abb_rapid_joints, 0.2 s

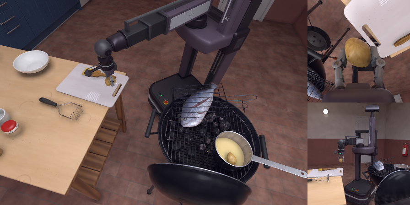R joints -13 91 103 0 -90 8, 708 154 221, 1 0 -100, 9 -100 0, 37. Torso joints 607. Camera 848 751 849, -34 -48 -81, -86 51 6
MoveAbsJ [-13.2,91.4,103.4,-0.2,-89.7,8.1], vmax, fine, tool0;
g_MoveTo 37.4;
Set_torso [606.8];

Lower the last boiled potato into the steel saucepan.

MoveAbsJ [-17.7,83.2,95.0,-0.2,-89.7,7.1], vmax, fine, tool0;
g_MoveTo 35.7;
